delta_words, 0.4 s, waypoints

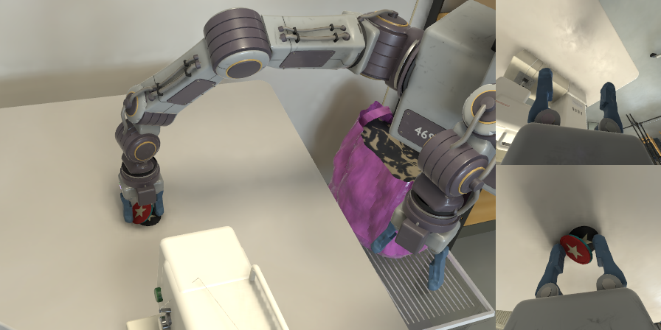R -77 906 860, 8 100 3, 93 -8 36, 42. L 301 647 566, 0 100 0, 77 0 -64, 72. Base. Camera 925, 9 66 74, 99 -13 0

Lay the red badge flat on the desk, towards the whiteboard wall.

R left 11 near 5 tipaway 0 L right 0 B500500500
